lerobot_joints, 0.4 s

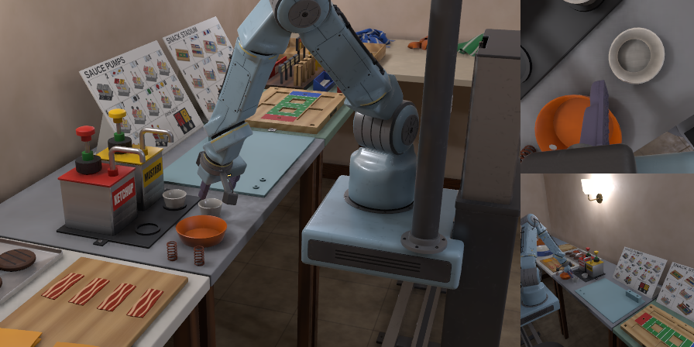R joints -69 39 -43 137 -35 -1 100, 424 150 65, 41 -23 -88, -50 -87 0, 70. Torso joints 514. Base. Camera -178 1432 688, 32 -87 -38, -94 -34 -1
{"j1.pos": -68.7, "j2.pos": 39.4, "j3.pos": -43.0, "j4.pos": 137.0, "j5.pos": -34.5, "j6.pos": -0.6, "j7.pos": 100.4, "grip.pos": 97, "t1.pos": 513.5, "forward.pos": 0.0, "left.pos": 0.0, "turn_left.pos": 0.0}

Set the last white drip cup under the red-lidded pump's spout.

{"j1.pos": -68.4, "j2.pos": 40.2, "j3.pos": -42.8, "j4.pos": 137.1, "j5.pos": -34.1, "j6.pos": -1.4, "j7.pos": 100.6, "grip.pos": 97, "t1.pos": 513.5, "forward.pos": 0.0, "left.pos": -0.2, "turn_left.pos": 0.0}
